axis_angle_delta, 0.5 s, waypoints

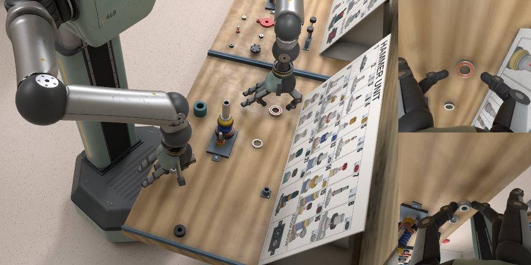R 457 -163 852, -19 10 -98, -50 -87 1, 25, tips 0 -22 145, 23 90 139, 0 20 146, -23 90 139. L 519 239 831, 1 0 -100, 87 50 1, 60, tips 0 40 137, 23 -103 129, 0 -38 138, -23 -101 130. Camera 1014 -663 1945, -42 46 -78, 74 67 0

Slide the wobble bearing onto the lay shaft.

right position: 1.3 8.8 3.6; rotation: 0.00 0.00 -1.00 20.3; gripper: 0.9; thumb: 0.0 0.6 -0.1; index: 0.0 0.2 -0.2; middle: 0.0 -0.9 -0.2; ring: 0.0 -0.6 0.3
left position: 0.0 0.0 0.0; rotation: -0.95 -0.10 0.31 0.1; gripper: 5.9; thumb: 0.0 0.0 0.0; index: 0.0 0.0 0.1; middle: 0.0 0.0 0.0; ring: 0.0 -0.1 -0.1
